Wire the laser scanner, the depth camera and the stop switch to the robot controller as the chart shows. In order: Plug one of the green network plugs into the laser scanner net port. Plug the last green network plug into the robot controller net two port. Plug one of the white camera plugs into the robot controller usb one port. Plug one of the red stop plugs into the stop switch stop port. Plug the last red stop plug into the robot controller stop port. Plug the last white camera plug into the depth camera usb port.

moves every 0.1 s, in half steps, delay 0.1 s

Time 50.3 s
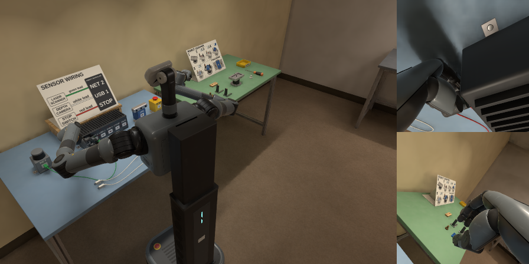C537 R478692655508587548532452582026t517525623i525568624m506568625r487540567e544699584 L341753573557525578498405532006t515466624i524443626m506444625r486457556e353698462

L493498508
L493498508t506467486i498520492m500515492
Lt506464483i498522490m500517490
Lt507460480i498524489m500519489
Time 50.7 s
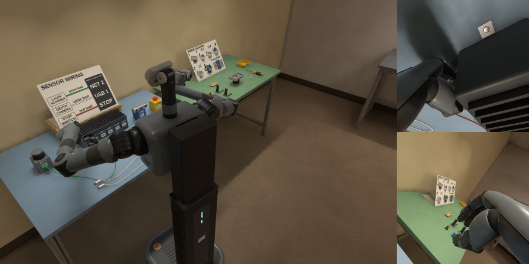C537 R478692655508587548532452582026t517525623i525568624m506568625r487540567e544699584 L340754574557525578498405532006t515466624i524443626m506444625r486457556e353698464

Lt508459478i498525488m500520488
R500500500
L497498503
L494498507
L491498509
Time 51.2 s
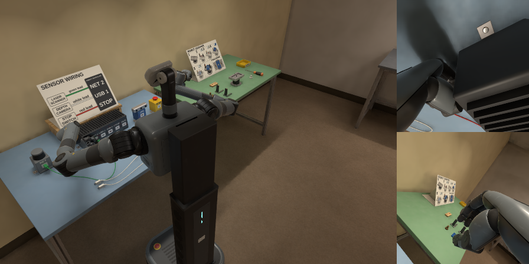C537 R478692655508587548532452582026t517525623i525568624m506568625r487540567e544699584 L340754574558525578498405532006t515465623i524443626m506443625r486457556e353698464

L488498512
L485496516
R499502503 L483496516
L481496520503498501500
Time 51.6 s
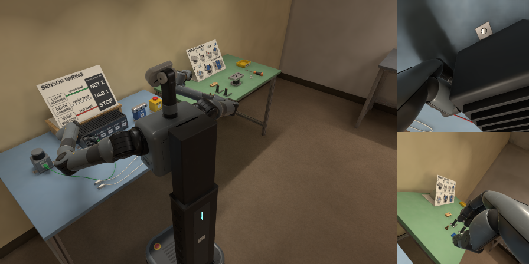C537 R478691655508587548532452582026t517525623i525568624m506568625r487540567e544699584 L339754574558525577497406533006t514465623i524443626m506443625r486457556e353699466

hold
hold
hold
L493496508
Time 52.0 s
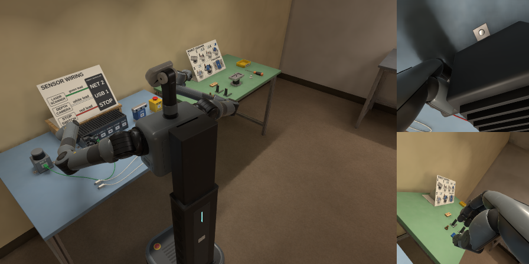C537 R478691655508587548532452582026t517525623i525568624m506568625r487540567e544699584 L339754575558525578497405532006t513465623i524443626m506443625r486457556e353699468

L499496503
L503498501
L505498498
R500500500 L505496496
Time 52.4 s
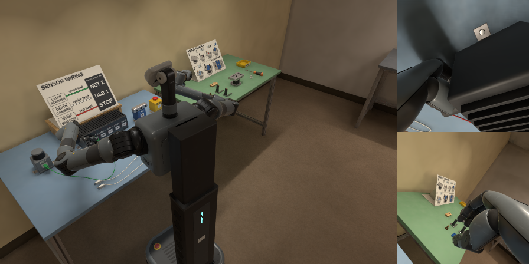C537 R478692655508587548532452582026t517525623i525568624m506568625r487540567e544699584 L339754575557525578498405532006t514465623i524443626m506443625r486457556e353699466

hold
L504498498
R501498497
Lt508460480i498524489
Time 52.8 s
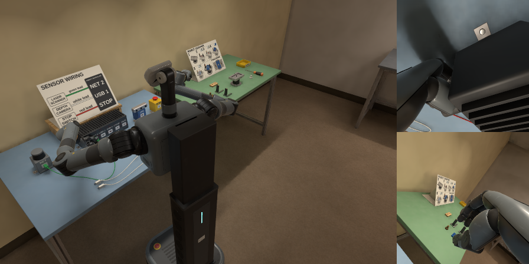C537 R478692656508587548532452582026t517525623i525568624m506568625r487540567e544699584 L339754575557525578498405532006t515465623i524443626m506443625r486457556e353699465

L502498499499500503500t506470487i499517492m500514492r500501502
L500496500495500504500t503491496i500500498m500501497r500503506
L500496500493500508500t502506500i501492499m500492500r500501507
L500498500491500509500t502508500i501492499m500491500r500502507
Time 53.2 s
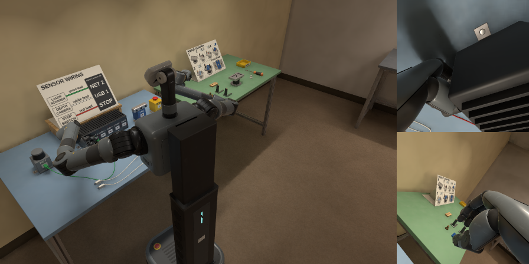C537 R478692655508587548532452582026t517525623i525568624m506568625r487540567e544699585 L339753575557527578499406533007t515465623i525441626m506442625r487458559e353698465

L499498498491500509500t502509501i501493499m500491501r500501505
L499496498489500509500t501505501i500497500m500495501
L498494495488500512500t500501500m500499500
L495490489488500512500i500501500m500501500
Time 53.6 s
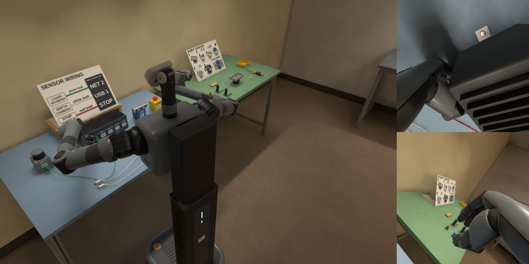C537 R478692655508587548532452582026t517525623i525568624m506568625r487540567e544699584 L339753575555536576505408540024t517473624i525433624m506432625r487460566e352696466

L491486480i500501500
L489484470m500501500
L488482459
L492474453
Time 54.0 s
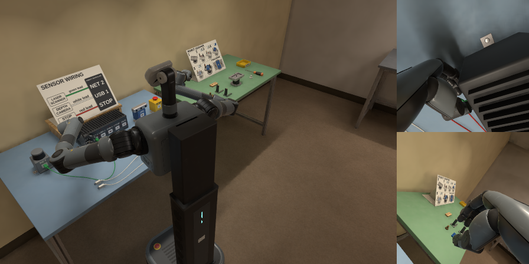C537 R478692655508587548532452582026t517525623i525568624m506568625r487540567e544699584 L337751570552543574510411545023t517473623i525434625m506433625r487460566e350693463

L509452461
L522430472501502497500e492458458
R504500500 L533418481503502497500e493456461
R503500501 L535416484504502494500t500502500i500498500m500498500
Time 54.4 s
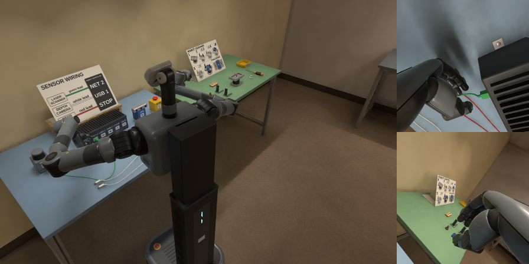C537 R477692655508587548532452582026t517525623i525568624m506568625r487540567e544699585 L338741562552542574510411544023t517473623i525434625m506434625r487460566e349687453

L536418483507502492500
L537420485509500491500m500499500
L540422486510500489500
L541426488510502489500
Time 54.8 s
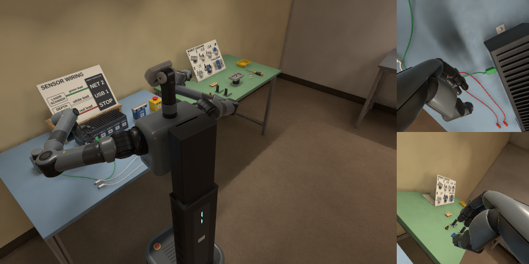C537 R478692655508587548532452582026t517525623i525568624m506568625r487540567e544699584 L346723559554536576506409540026t517474623i525432625m506432625r487460566e349679445

R500500500 L538444491510502489500
L531464495511500491500
L516484497507500492500
hold
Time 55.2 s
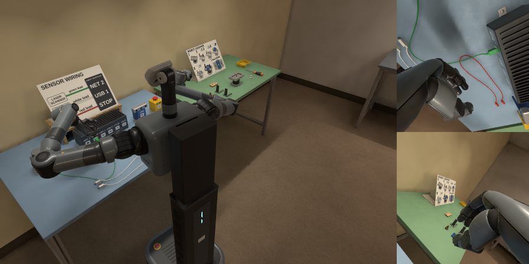C537 R478692655508587548532452582026t517525623i525568624m506568625r487540567e544699584 L354710557556527578499406533026t517475623i525432625m506432625r487460566e350675439

hold
hold
hold
B497500507
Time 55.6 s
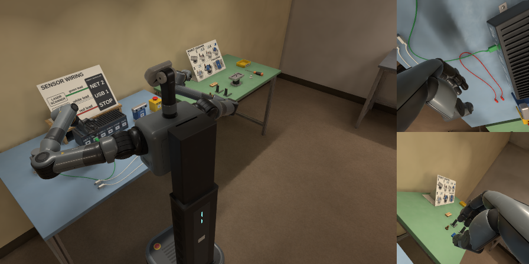C537 R478692655508587548532452582026t517525623i525568624m506568625r487540567e544699584 L354710556557525578497405532026t517475623i525432625m506432625r487460566e350675439

B492500519
R498498496 B486500534
B480499547
R499496494 L500498491 B475499559
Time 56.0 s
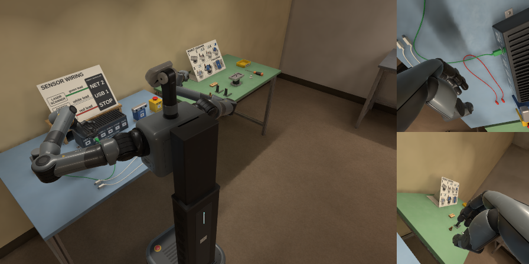C537 R471692654506587548528452583026t517525623i525568624m506568625r487540567e541699585 L353710549553525581496405532026t517475623i525432625m506432625r487460566e354675430

R500496496 B472498566
R499498498 L501498497 B469498572
B468498574
B467498574
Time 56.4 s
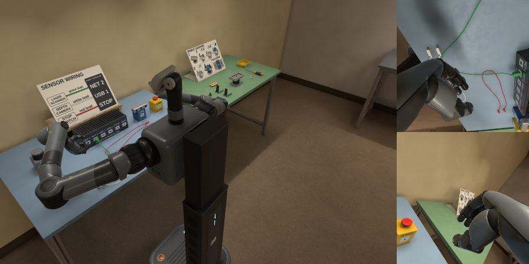C537 R446691640496587549512452587026t517525623i525568624m506568625r487540567e527699588 L350710514537525590490405530026t517475623i525432625m506432625r487460566e375675399

B468498574
B470498569
B473498562
B477499552
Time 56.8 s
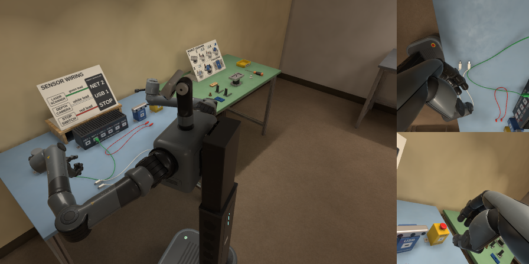C537 R421691620486587547493452587026t517525623i525568624m506568625r487540567e512699587 L356710476516524596483405527026t517475623i525432625m506432625r487460566e404675370

R500502504 B482499539
L498500505 B487499527
R500502504 L498500505 B494499514
R502502504 L498502505
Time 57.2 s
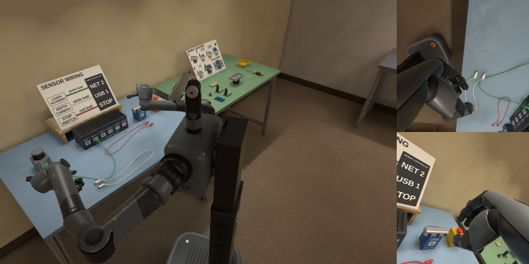C537 R410691606480587545481452586026t517525623i525568624m506568625r487540567e504699585 L363710455504524597480405525026t517475623i525432625m506432625r487460566e425675355

hold
hold
hold
hold
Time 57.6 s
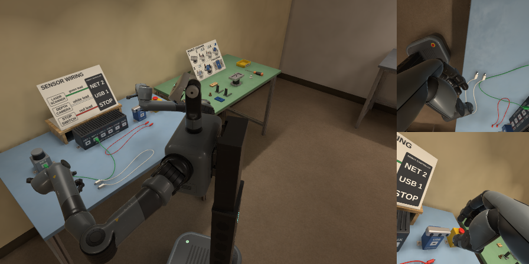C537 R409692606480587544481452586026t517525623i525568624m506568625r487540567e504699585 L362710455503525597480405525026t517475623i525432625m506432625r487460566e425675355

hold
hold
hold
hold
